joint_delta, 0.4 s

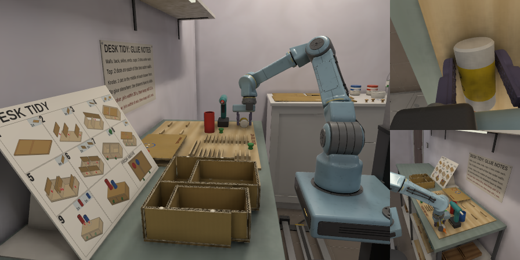R joints 92 42 63 105 -48 77 -133, 369 -321 886, -1 27 -96, 100 3 0, 44. Torso joints 404. Base. Camera 381 976 1205, 18 -95 -26, -98 -18 -3

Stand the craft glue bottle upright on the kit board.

R503564510440526612421500 B500500500
